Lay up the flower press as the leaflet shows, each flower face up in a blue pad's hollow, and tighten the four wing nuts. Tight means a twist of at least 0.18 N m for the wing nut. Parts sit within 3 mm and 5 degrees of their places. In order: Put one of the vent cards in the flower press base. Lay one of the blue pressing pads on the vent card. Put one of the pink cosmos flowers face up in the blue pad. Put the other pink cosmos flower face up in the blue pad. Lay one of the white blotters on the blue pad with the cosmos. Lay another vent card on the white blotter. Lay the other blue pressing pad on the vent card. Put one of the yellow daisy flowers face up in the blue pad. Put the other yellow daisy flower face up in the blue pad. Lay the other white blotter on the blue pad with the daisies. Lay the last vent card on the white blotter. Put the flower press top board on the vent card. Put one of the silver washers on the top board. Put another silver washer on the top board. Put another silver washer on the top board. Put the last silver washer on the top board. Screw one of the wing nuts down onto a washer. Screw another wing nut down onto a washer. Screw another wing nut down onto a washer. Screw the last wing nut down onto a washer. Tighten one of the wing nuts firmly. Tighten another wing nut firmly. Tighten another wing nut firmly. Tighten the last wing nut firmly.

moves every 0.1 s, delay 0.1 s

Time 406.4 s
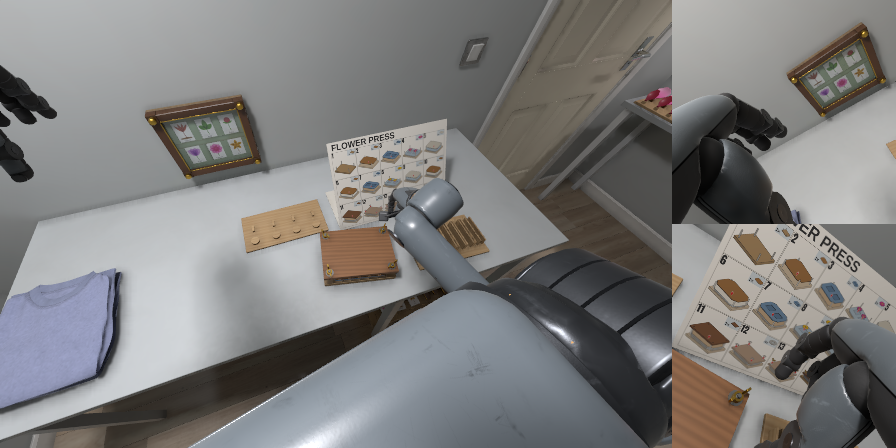C554 R540636349500600500498500600038t517509623i527584625m506544575r487541567e588610250 L412546311500600499547500412096t517513622i529394623m506393625r482393621e376540224 E472555

done
